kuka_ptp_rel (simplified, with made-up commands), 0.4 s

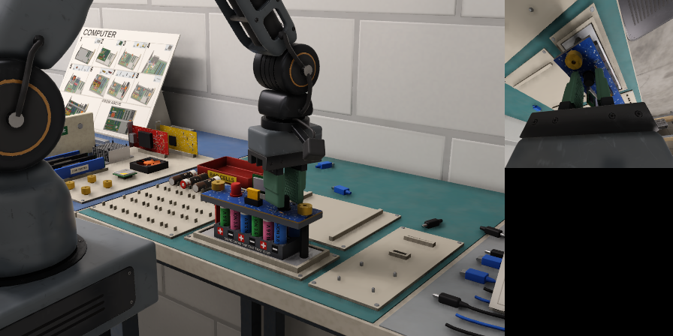R joints 17 26 119 0 36 97, 435 -118 901, -1 0 -100, -91 41 1, 22. Torso joints 515. Base. Camera -319 -603 1213, 78 56 -29, 58 -81 -1

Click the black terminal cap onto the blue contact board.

PTP_REL {A1 -0.01, A2 -4.26, A3 -0.36, A4 0.00, A5 4.65, A6 0.01}
GRIP(60.3)
